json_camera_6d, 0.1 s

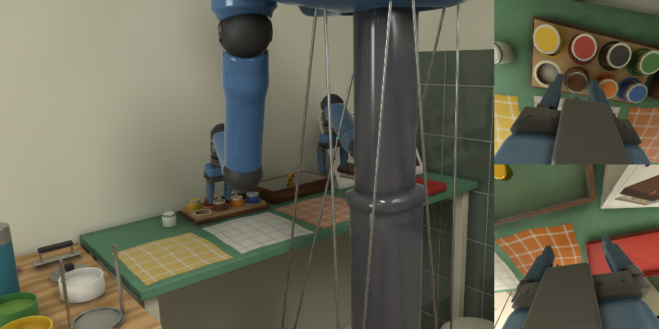R 310 7 1809, 6 97 23, 84 -17 52, 94. L -94 109 1661, -8 90 43, 86 -16 49, 52. Base. Camera 537, -6 -97 -22
{"right": {"position": [0.310, 0.007, 1.809], "rotation": [-0.545, -0.164, 0.822, 0.837, -0.171, 0.520], "gripper": 0.094}, "left": {"position": [-0.094, 0.109, 1.661], "rotation": [-0.508, -0.413, 0.756, 0.857, -0.158, 0.490], "gripper": 0.052}, "base": [0.000, 0.000, 0.000]}

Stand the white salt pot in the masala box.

{"right": {"position": [0.310, 0.007, 1.809], "rotation": [-0.545, -0.165, 0.822, 0.837, -0.171, 0.520], "gripper": 0.094}, "left": {"position": [-0.115, 0.089, 1.647], "rotation": [-0.508, -0.412, 0.756, 0.857, -0.157, 0.490], "gripper": 0.060}, "base": [0.000, 0.000, 0.000]}
